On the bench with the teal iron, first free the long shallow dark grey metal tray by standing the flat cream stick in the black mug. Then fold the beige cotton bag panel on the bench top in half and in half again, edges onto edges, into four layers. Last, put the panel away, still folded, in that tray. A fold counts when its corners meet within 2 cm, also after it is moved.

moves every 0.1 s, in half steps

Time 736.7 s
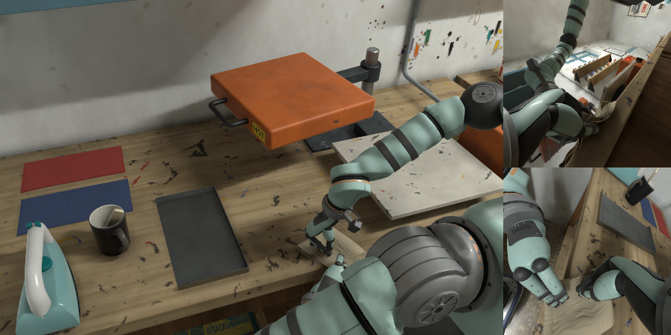C538 R541701434535593493409536519000t510538604i518537604m503542605e609613445 L547705426529549583462585463004t512470605i517453607m504454606e490661334

R508474505
R518482506500500504500t502500500i499504501m501500500
R529490506502502511500t502499500i500504501m500501500
R536494506503502512500i500504501
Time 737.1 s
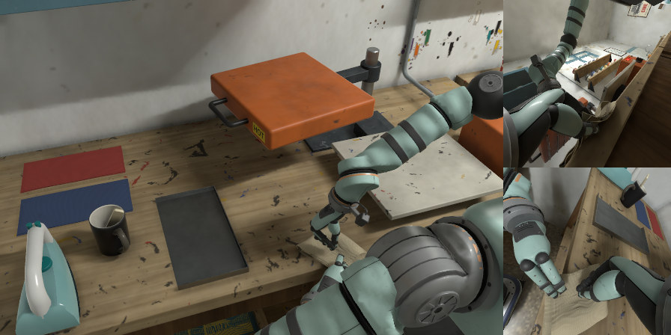C538 R544697435531595493407532520000t510536605i518539604m504543605e613608448 L547705426529548583462585463004t512470605i517453607m504454606e490661334

R540494504503502512500t502501499
R540494504501502513500t502502499i501503501m500499500
R540494504502502515500i501502501
R538496505503502512500t502503499
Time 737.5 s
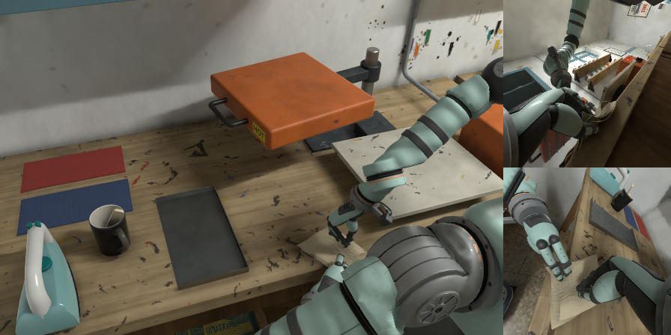C538 R552697437520598495405521522000t510536604i518540605m503543605e621604454 L547705426529549583462585463004t512470605i517453607m504454606e490661334

R534496505502502511500m500498499
R525496503501502509500
R519494500501502506500
hold
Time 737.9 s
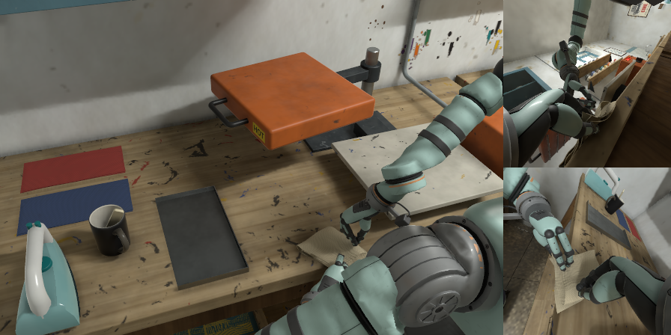C538 R557696438513599496404514523000t510537604i519541605m503543605e628604458 L547705426529549583462585463004t512470605i517453607m504454606e490661334

R504498500
hold
hold
hold
hold
hold
hold
hold
hold
hold
hold
Rt501502499
hold
hold
hold
hold
Rt501503499
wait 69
Rt501502499
hold
hold
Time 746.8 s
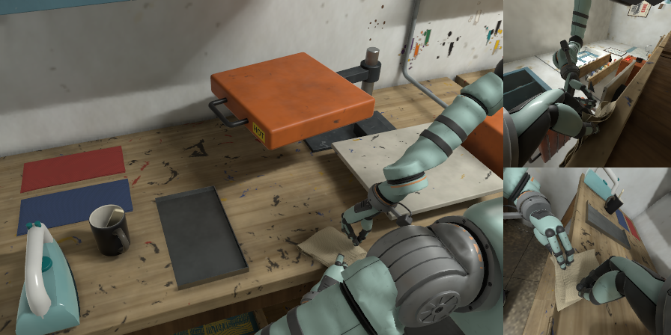C538 R558696438514599496404514524000t510537603i519541605m503543605e628604458 L547705426529549583462585463004t512470605i517453607m504454606e490661334

R510478501
R521456504 L502498499
R535444511 L502488499498500501500
R548438520501502502500 L503476501497500502500
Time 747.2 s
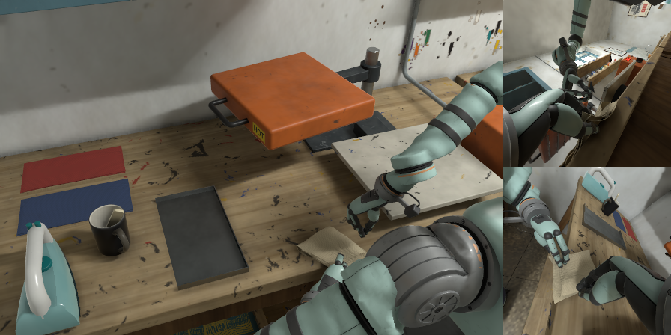C538 R562689439513599497404514524000t510536603i519541605m503543605e633597459 L547704426529549582462585463004t512470605i517453607m504454606e489661334

R560436529 L502468503496500500500i500512496
R568440534500502500500 L503462505496500500500
R570442537498504501500 L502458508496500500500
R569442535499504503500 L500456512493500500500
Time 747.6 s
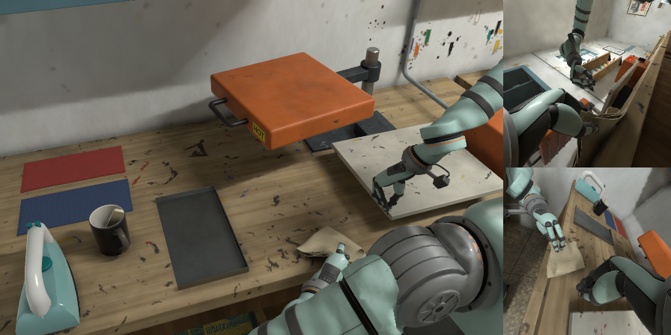C538 R575675446511599496404512526000t510536603i519541605m503543605e650585460 L547697427528552580462583460003t512469605i518455606m504454606e487657332

R568444534501504502500 L499454514493498500500
R562450532 L500454516493498500500
R549460526500502500500 L499454517492500498500e488484507
R535470519 L496456521490500499500
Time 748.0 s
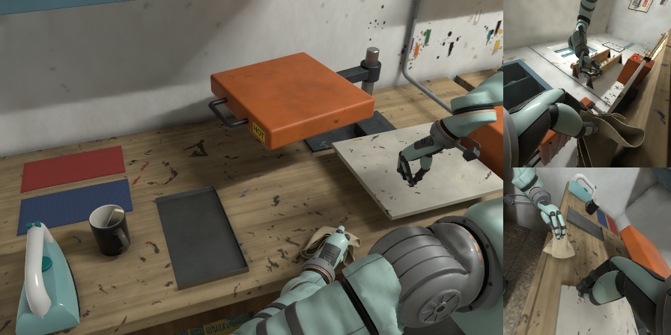C538 R587666453510599497404510528000t510536603i519541605m503543605e666577457 L546689430528557577463581454003t512469605i518455606m504454606e485653332

R519484507t501503500 L497456525491500501500
L495456526493500500500
Rt501503499 L493460528492500498500
R502498499t501502499 L494460529490500499500
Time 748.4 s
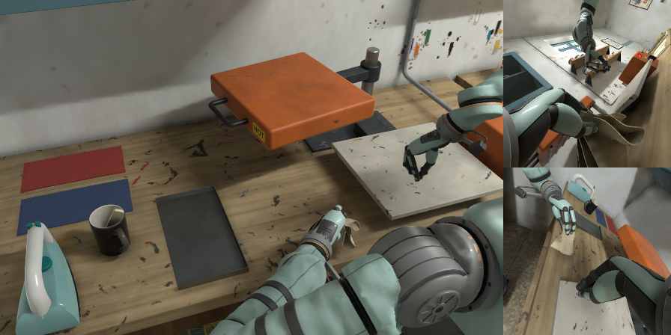C538 R590663455510599497405511528000t511537604i519541605m503543605e669575456 L545679437529563572463577448003t512469605i518455606m504454606e484652334

L493464528490500499500
L494470525492500498500
Rt501503499 L497482514
L499492503498498501500
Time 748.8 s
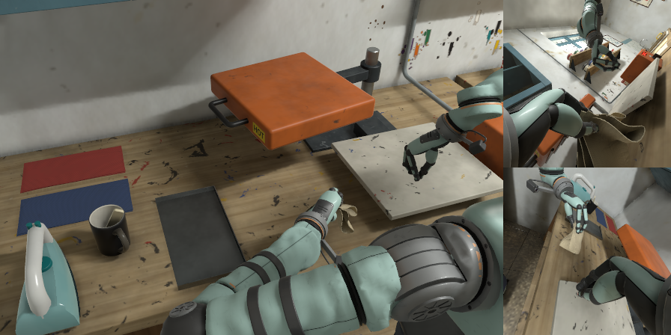C538 R590663455510599496405511528000t511537603i519541605m503543605e669575456 L543674442529567568463574444003t512469605i518455606m504454606e479643343

hold
L502498496500500500500
hold
hold
